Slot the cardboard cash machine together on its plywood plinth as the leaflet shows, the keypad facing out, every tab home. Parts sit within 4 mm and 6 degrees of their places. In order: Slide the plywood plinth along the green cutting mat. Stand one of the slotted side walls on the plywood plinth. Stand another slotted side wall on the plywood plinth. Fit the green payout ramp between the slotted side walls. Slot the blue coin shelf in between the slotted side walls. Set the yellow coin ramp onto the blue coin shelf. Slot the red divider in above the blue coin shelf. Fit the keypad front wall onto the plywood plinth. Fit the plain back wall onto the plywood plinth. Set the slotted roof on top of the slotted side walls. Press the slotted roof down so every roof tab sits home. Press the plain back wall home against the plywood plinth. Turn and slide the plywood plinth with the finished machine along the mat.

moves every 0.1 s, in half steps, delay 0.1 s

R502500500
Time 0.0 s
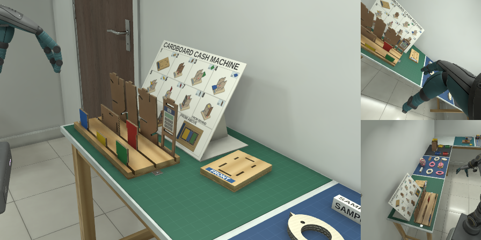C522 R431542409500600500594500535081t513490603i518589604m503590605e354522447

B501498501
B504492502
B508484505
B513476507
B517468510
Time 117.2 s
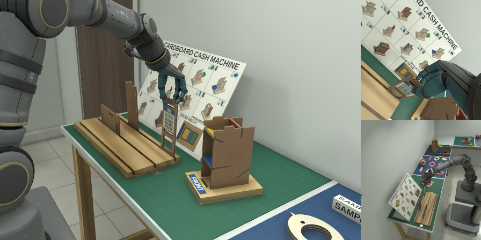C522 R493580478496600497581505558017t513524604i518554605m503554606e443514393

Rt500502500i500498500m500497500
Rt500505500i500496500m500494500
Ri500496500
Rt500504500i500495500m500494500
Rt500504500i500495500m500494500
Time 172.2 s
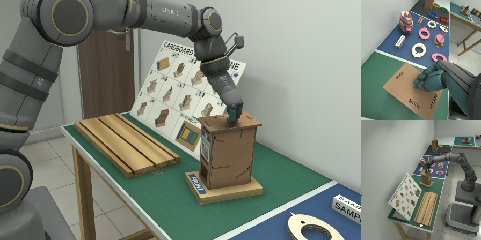C522 R530576442516588544533538413000t512536605i518543606m503541605e453516392

R500476502
R500484498
hold
R502496498
hold
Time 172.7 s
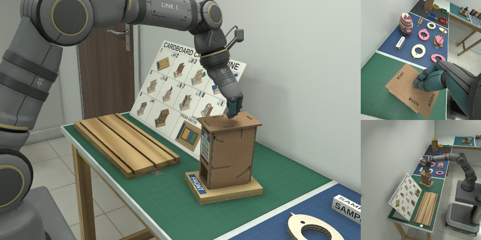C522 R530573442516588544533538413000t512536605i518544606m503541605e453516391

hold
hold
hold
hold
hold
hold
hold
hold
Rt501504499
hold
hold
Rt501503499
hold
hold
Rt500503499
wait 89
R510500503
R521500508e521512506
R533502514
R541504515
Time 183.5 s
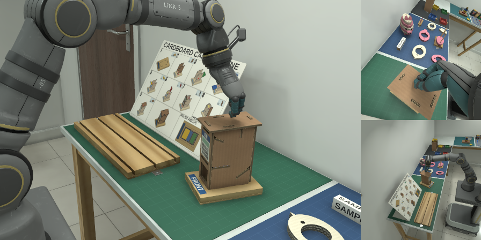C522 R533572443516588544533538413000t512536605i518544606m503542605e456518393

R537506514
R531506509
R519508506
R512510503
R506510501
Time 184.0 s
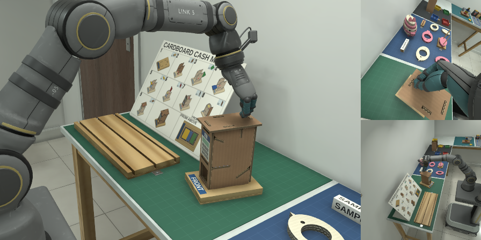C522 R538574446515588544533538413000t512536605i518544606m503542605e460522396

R502508498
R502508498
R500508498
R502508498
R500510498
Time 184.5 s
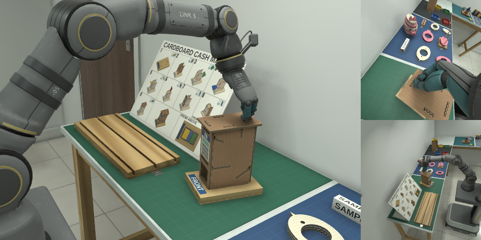C522 R539576445516588544533538413000t512536605i518543606m503541605e460522396

R502510498
R500510498
hold
R500504500
R500496502
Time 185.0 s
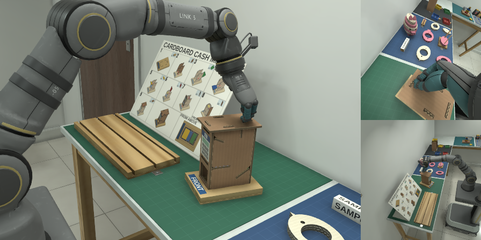C522 R539577445516588544533538414000t512536605i518543606m503540604e460522396

R500486504
R500478504
R500472502
R500480500
hold
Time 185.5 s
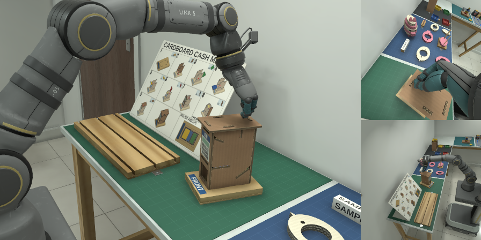C522 R538573446516588544533538413000t512536605i518543606m503541605e460522396

hold
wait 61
R492488497496500500500t500498500i500503501m500504501
R482478496490500499500t499473502i502527503m499529503
R458468493482500498500t499446494i503552495m498555495
R437470489474502499500t499439486i501559485m501563484
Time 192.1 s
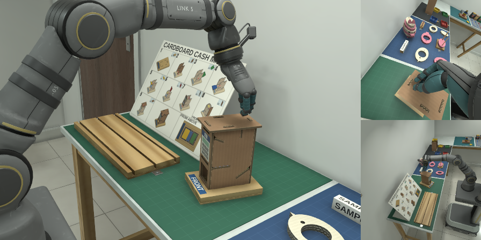C522 R536570445516590540533533412039t511515607i520567609m502566608e459521396

R407478482468502498500t499454483i498542483
R388488474466502496500t501476485
R377510464466502494500t502491492i498512490
R378536458471502493500i500508492
R400576461477502491500i500507493
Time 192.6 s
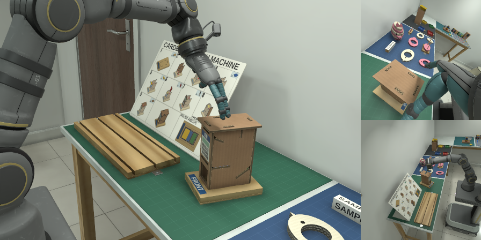C522 R514569439520596519533512406081t513469589i518608594m504611591e446514392

R427608470481502490500i500505495
R466632484487502491500i500503496
R492638497491502491500i500502496
R511634505497502492500
R517620506501502492500
